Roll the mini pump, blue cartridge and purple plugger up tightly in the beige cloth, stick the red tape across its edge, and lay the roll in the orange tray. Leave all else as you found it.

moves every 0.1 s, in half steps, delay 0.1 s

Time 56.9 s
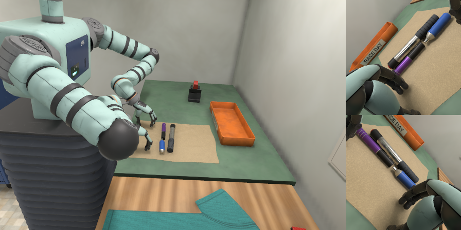C529 R478631417503600500600497499039t512513604i518565605m504566605e475572348 L479631459502600500400502501040t512487605i518435606m504434605e476572528

Rt501502500i500498500m500498500 Lt501495500i500503500m500503500
Rt501504501i500495500m500496500 L500504500t501493500i500506500m500505500
R504502498m500496500 L504504500m500505500
R508502499i500495500m500496500 L506504501i500506500m500505500
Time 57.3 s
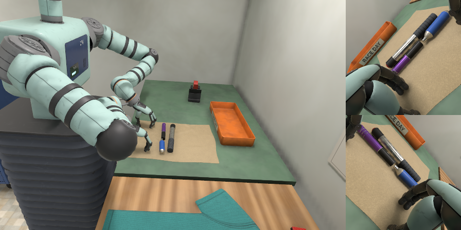C529 R477632418502600500600498500036t512515604i518563605m504564605e475572348 L478632458502600500400502501036t512486605i518438606m504437605e476572528

R508504499t500505500i500495500m500496500 L508504501t501494500i500506500m500505500
R508504499i500495500m500496500 L508504501t501494500i500506500m500505500
R508504499i500495500m500496500 L508504501t501493500i500506500m500505500
R508504499i500495500m500496500 L508504501t501492500i500506500m500505500
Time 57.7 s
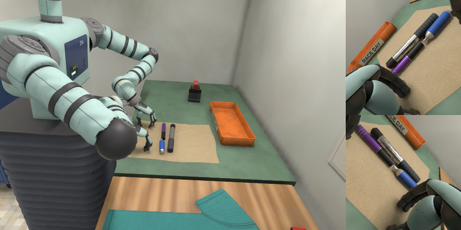C529 R478632418502600500600498500032t512513605i518557605m504559605e475572348 L480632458502600500400502501028t512485605i518445606m504443605e476571528

R508504499t501507500i500495500m500496500 L506504501t501491500i500506500m500505500
R506504499i500495500m500496500 L506504501t501491499i500507500m500505500
R506504499t501508500i500495500m500496501 L508504501t501490499i500507500m500505500
R508504499t501509499i500495500m500496500 L508504501t501491499i500507499m500505500
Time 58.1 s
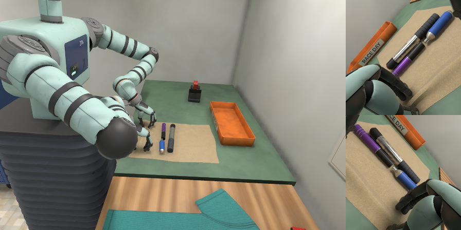C529 R480632418502600500600498500026t512514605i518551605m504554605e475571348 L481632458502600500400502501017t512480605i518452606m504449605e476571529

R508504499t501509499i500495500m500495500 L506504501t501493500i500507498m500506500
R508504499t501509500i500494500m500495500 L506504501t500493499i500506498m500506499
R506504499i500494500m500495500 L506504501t500493500m500506500
R504504498t501508500i500494499m500495500 Lt501492499m500505500
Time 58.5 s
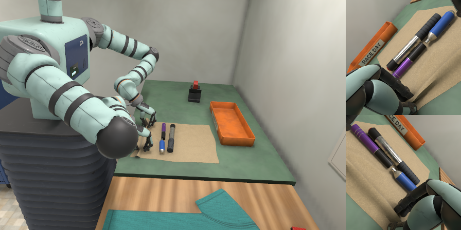C529 R481632418502600500600498500016t512518605i518545606m504548605e476570348 L482632458502600500400502501004t512474605i518460605m504456605e477570529

Rt500510499i500495499m500495500 L502504502t501492499m500504500
Rt500511499m500495500 Lt501490499
Rt500511499m500494500 Lt501488497i499506498m500503499
Rt501509499 Lt502480493i498511495m500506497
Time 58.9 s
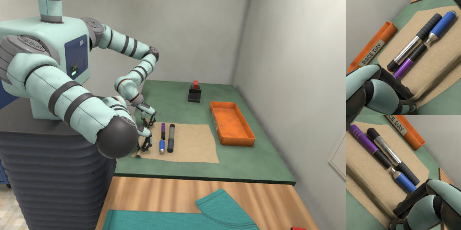C529 R481631418502600500600498500004t512523605i518538604m504542606e476570348 L483631458502600500400502501000t512472606i518460605m504461606e477570529

R502504498t501509499 L502502502t503474489i497515492m501509495
R506494499500500502500t501509499 L506492501500500502500
R510482499499500506500t500509499 L510480501502500504500m502507496
R510472499499500506500t501509498m500497499 L508472501501500506500
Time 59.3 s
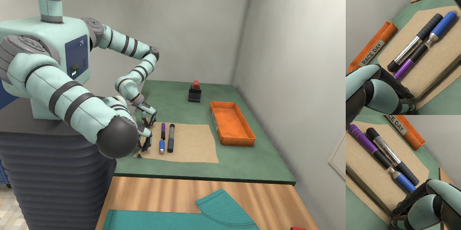C529 R482631417501600500600499500000t512528606i518540605m504539606e476570347 L483631458501600499400501501000t512471606i518460605m503462605e477569529

R506470501499500506500t501516494i499493497m500494497 L506470501499500506500e510468503
R502480500t502523490i498488494m501492495 L502480500500500504500
Rt502524490i498486494m501493495
Rt502523490
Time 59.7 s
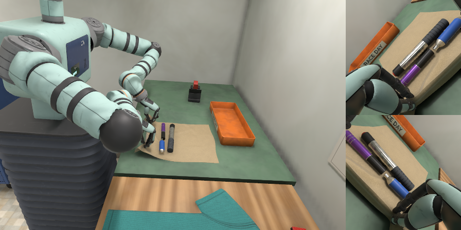C529 R484626417497600500600503500000t513531605i518541605m503537605e477565347 L485626458497600500400497501000t512470605i518460605m502462605e479564530

hold
hold
hold
hold
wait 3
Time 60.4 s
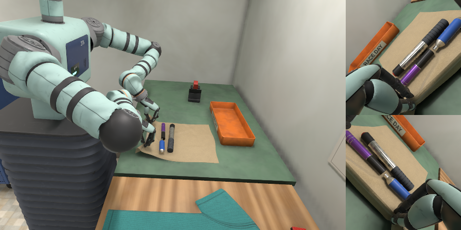C529 R484626417497600500600503500000t514530605i516541605m506537605e477565347 L485626458497600500400497501000t512470605i518460605m502462605e479564530

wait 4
R508480499499500506500 L506482501499500506500
R520464500501500510500 L518466500501500510500
R534460500501500512500 L534460500501500512500
R547462497500500514500 L546462499501500512500
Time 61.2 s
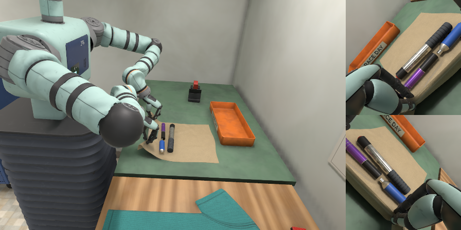C529 R489621417490600500600510500000t514530605i516541605m506537605e479558345 L490621458490600500400490501000t512470605i518460605m502462605e480558531

R557470499500500514500 L555470498501500512500
R563480499501500510500 L560480501501500512500
R563494499499500510500 L560494501499500512500
R559506499499500510500 L556506501499500510500
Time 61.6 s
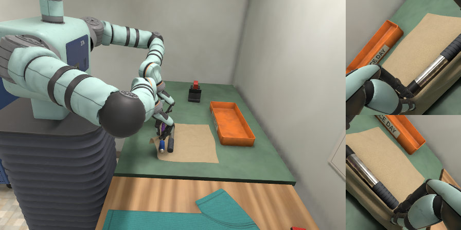C529 R502617417480598500598520500000t514530605i516541605m506537605e480553345 L502617458481598500402481501000t512470605i518460605m502462605e481552531

R553516498501500508500 L552516500501500508500
R549522498501500506500 L546524499501500506500
R540528499499500506500 L538528500499500506500
R530532499500500504500 L530532501500500504500
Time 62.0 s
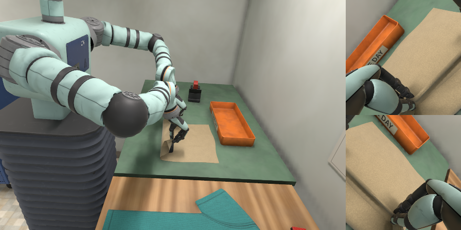C529 R512621417474597500597526500000t514530605i516541605m506537605e480555346 L512621458475597500403475501000t512470605i518460605m502462605e482554529

R520532500500500502500 L522532501500500502500
R514530500 L514528500
R508528499500500500500 L506526501
R504524498t501523490 L504522500i498514493m502506496
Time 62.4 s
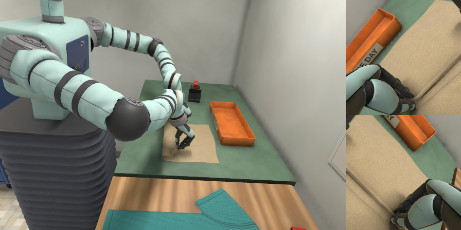C529 R517629417472596500596528500000t514530605i516541605m506537605e480560350 L517629458473596500404473501000t512470605i518460605m502462605e482560526

R504512498t500517493i501492496m498499498 L504512500t502482493i499508496m501501498
R504502498t499504498i501504500m498508501 L502502500t501495497i500494500m501491500
R504498500t499495499i501512501m499515501 L504498500t501505499i500486501m500486500
R504496500t498492500i500513500m499515501 L504498500t500507499i500486500m500487500
